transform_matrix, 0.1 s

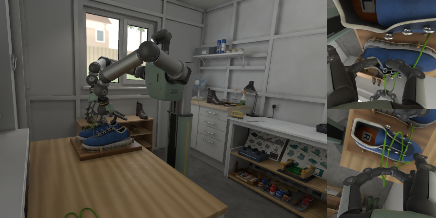R 510 -52 941, -10 28 -95, 91 41 2, 0, tips 0 -8 129, 23 78 145, 0 4 130, -23 80 145. L 481 83 911, -29 -31 -90, 96 -8 -28, 16, tips 0 18 129, 23 -101 130, 0 -16 131, -23 -102 130. Base. Camera 821 1224 1216, -53 -83 -17, -85 53 5
right matrix: -0.397 0.912 -0.101 0.510 0.868 0.409 0.280 -0.052 0.297 0.024 -0.955 0.941; gripper: 0.000; thumb: 0.000 -0.008 0.129; index: 0.023 0.078 0.145; middle: 0.000 0.004 0.130; ring: -0.023 0.080 0.145
left matrix: -0.012 0.957 -0.291 0.481 0.947 -0.083 -0.311 0.083 -0.322 -0.279 -0.905 0.911; gripper: 0.016; thumb: 0.000 0.018 0.129; index: 0.023 -0.101 0.130; middle: 0.000 -0.016 0.131; ring: -0.023 -0.102 0.130
base: 0.000 0.000 0.000

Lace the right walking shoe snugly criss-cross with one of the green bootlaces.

right matrix: -0.397 0.912 -0.100 0.511 0.868 0.409 0.280 -0.049 0.297 0.024 -0.955 0.938; thumb: 0.000 0.001 0.123; middle: 0.000 -0.009 0.121; ring: -0.023 0.080 0.144
left matrix: -0.012 0.957 -0.291 0.481 0.947 -0.083 -0.312 0.084 -0.322 -0.279 -0.905 0.911; index: 0.023 -0.103 0.129
